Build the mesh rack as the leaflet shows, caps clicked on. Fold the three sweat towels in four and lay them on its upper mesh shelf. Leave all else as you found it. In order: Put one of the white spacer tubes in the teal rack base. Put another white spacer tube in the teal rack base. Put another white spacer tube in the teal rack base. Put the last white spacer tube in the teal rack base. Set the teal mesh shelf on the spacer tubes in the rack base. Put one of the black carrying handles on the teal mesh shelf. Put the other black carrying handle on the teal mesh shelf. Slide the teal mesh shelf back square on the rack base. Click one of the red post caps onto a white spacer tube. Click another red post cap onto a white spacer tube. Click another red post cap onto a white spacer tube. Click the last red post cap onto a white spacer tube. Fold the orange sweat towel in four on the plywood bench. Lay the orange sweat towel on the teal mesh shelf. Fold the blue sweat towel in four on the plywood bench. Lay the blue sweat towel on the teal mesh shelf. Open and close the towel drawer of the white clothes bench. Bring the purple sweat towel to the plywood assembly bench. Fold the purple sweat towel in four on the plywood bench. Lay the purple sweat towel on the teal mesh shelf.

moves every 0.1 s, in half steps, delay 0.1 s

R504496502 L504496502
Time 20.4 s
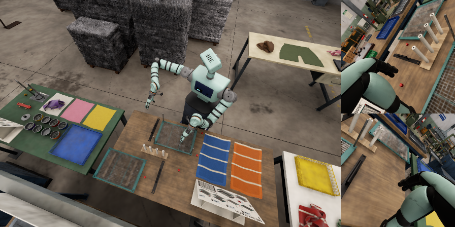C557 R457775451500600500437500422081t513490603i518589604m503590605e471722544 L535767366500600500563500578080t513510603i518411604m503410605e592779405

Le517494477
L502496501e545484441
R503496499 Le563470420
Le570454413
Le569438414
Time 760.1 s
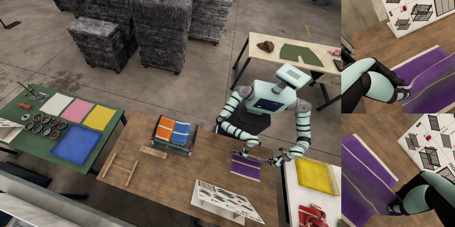C557 R657788337510595530472531409000t513532606i516543606m502539606e618762403 L708788322468586540528469591000t514469605i519460605m507458606e789770362

R492520473 L491520475
R490520474 L491522475
R490522474 L492522473
R491522475 L491522475
R493522475 L492524477
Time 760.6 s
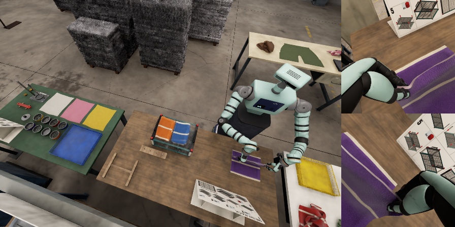C557 R655795329509595530472531409000t513532606i516543606m502539606e622763401 L706795314468586540528469591000t514469605i519460605m507458606e784771361

R492524477 L492524477
R492524477 L493524475
R492524477 L492524477
R492526477 L492526477
R493528480 L493528480
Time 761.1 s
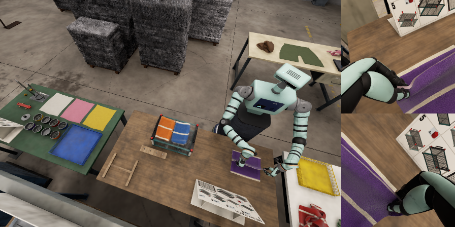C557 R653803322509595529472531409000t513532606i516543606m502539606e626763398 L704802306468586540528469591000t514469605i519460605m507458606e778771360

R495528481 L495528481
R495528482 L495528482
R494528484 L494528484
R495530487 L496530485
R495530487 L497532488
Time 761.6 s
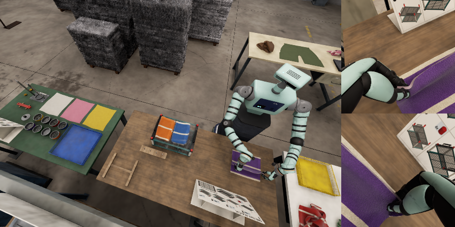C557 R651812316509595529472531409000t513532606i516543606m502539606e630762395 L702811300468586540528469591000t514469605i519460605m507458606e773771359

R497532488 L497532488
R498532490 L496532489
R496530494 L497530492
R499518497 L499518497
hold
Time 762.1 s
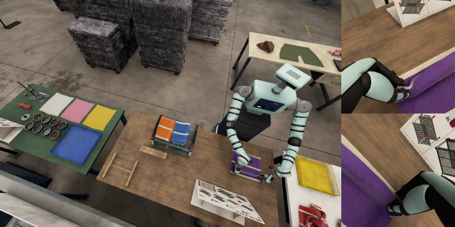C557 R650821312509595529472531409000t513532606i516543606m502539606e636762393 L701821297468586540528469591000t514469605i519460605m507458606e767770359

hold
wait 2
Rt502525489 Lt501476490
Rt501515494i501493497m501499498 Lt500485494i498505497m497503497
Rt500496498i501510500m501514500 Lt499503498i499488501m497488499
Rt500483499i501520500m500524500 Lt499516499i500476501m498481500
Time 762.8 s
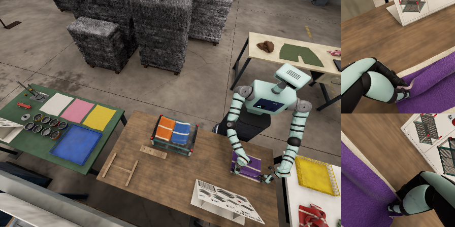C557 R649822312509595529472530409000t513532606i517544606m502540606e636762392 L701822297468586539528469591000t514469605i519459605m506458606e767770359

Rt499480499i500520499m501524500 Lt499520500i500477500m499478500
Ri500516499m502516499 Li499484499m499485499
Rt500492499i500507499m501506499 Lt500507500i499494499m499493499
Rt500498500i500502500 Lt500502500
hold
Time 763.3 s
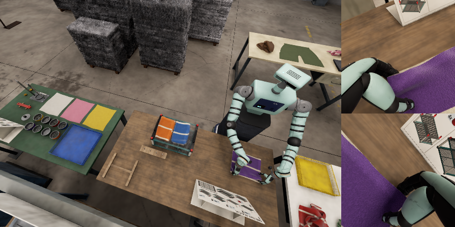C557 R649822312509595529472530409040t512513604i518566605m503566605e636762392 L701822297468586539528469591040t513487605i518434605m503435605e767770359

Lm500499500
hold
hold
Lm500499501
hold
hold
Lm501499500
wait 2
R497490492 L497490492
R494484484 L494484484
R494478484 L495480482m499500500
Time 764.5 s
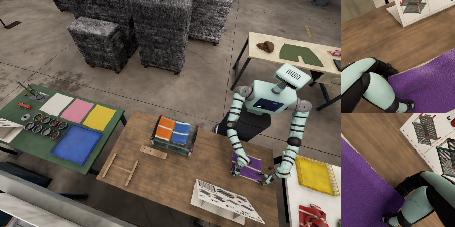C557 R649821310509595529472530409040t512513604i518566605m503566605e637761392 L700821295468586539528469591041t513487605i518434605m504434605e766770358

R495474487497500501500 L496476485497500501500
R497472492495500502500 L497472492497500503500
R498470495495500502500 L498468495495500502500
R500470500495500502500 L498468499493500501500
R501470503493500501500 L501470503493500501500
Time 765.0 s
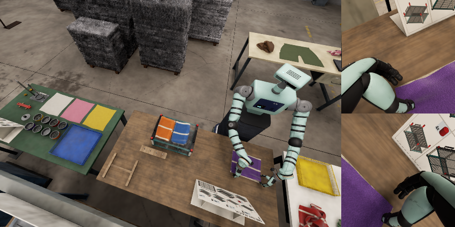C557 R648815306508596526471527408040t512513604i518566605m503566605e637757389 L699815291467587537529472592041t513487605i518434605m503434605e765766356

R500470504492500503500 L502472505492500503500
R501470507490500502500 L501470507492500503500
R502470510490500502500 L503468508490500502500
R502470512490500502500 L502470510489500504500
R501482509 L501482507
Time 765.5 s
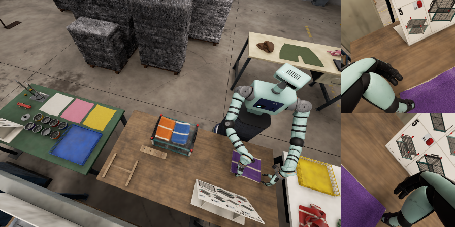C557 R648807307506598518471519406040t512513604i518566605m503566605e632759393 L699807292465589529529481594041t513487605i518434605m503434605e770768357

hold
L499496502500500500500
hold
R503496503t500502500i500498500m500499500 Lt500498500i500502500m500502500
R506492507499496502500t500505500i500497500 L498496504498504499500t500495500i500503500
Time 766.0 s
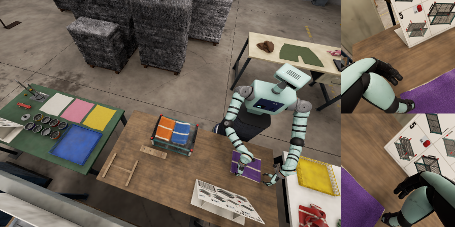C557 R648806307506598516471517406040t512513604i518566605m503566605e630760394 L699806292464589528529482594041t513487605i518434605m503434605e771769358

R507490509497492501500t500501500i500499500 L496494505496508498500t500498500i500501500
R509488515498488499500m500499500 L493490506496512500500
R514486519498484499500t500499500 L491488507496516500500
R515484522498480499500 L490488509494520499500
R517482522497480501500 L488488508492522499500
